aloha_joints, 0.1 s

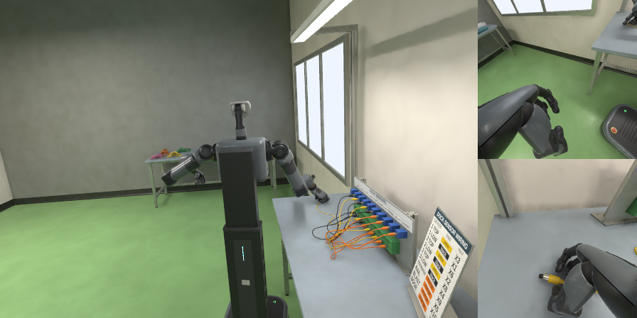R joints 6 22 -7 76 -11 -80 139, 526 -478 4, 46 -4 -89, -48 -85 -21, 12, tips 17 27 108, 26 66 109, 6 44 75, -13 40 66. L joints -20 58 19 120 80 -84 -2, 381 412 194, -38 -16 -91, -89 35 31, 13, tips 18 -26 108, 26 -67 108, 6 -44 75, -13 -41 67. Torso joints 810. Base. Camera -1665 -356 849, 95 21 -22, 20 -98 -9
[-0.353, 1.018, 0.330, 2.089, 1.398, -1.469, -0.036, 0.13, 0.018, -0.026, 0.108, 0.026, -0.067, 0.108, 0.006, -0.044, 0.075, -0.013, -0.041, 0.067, 0.113, 0.379, -0.114, 1.330, -0.197, -1.390, 2.427, 0.13, 0.017, 0.027, 0.108, 0.026, 0.066, 0.109, 0.006, 0.044, 0.075, -0.013, 0.040, 0.066, 0.810, 0.000, 0.000, 0.000]

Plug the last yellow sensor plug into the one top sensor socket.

[-0.350, 1.019, 0.327, 2.088, 1.397, -1.469, -0.034, 0.14, 0.017, -0.026, 0.107, 0.026, -0.067, 0.109, 0.006, -0.043, 0.074, -0.013, -0.040, 0.066, 0.117, 0.375, -0.118, 1.302, -0.201, -1.366, 2.437, 0.13, 0.017, 0.026, 0.108, 0.026, 0.067, 0.109, 0.006, 0.044, 0.074, -0.013, 0.040, 0.066, 0.810, 0.000, 0.000, 0.000]
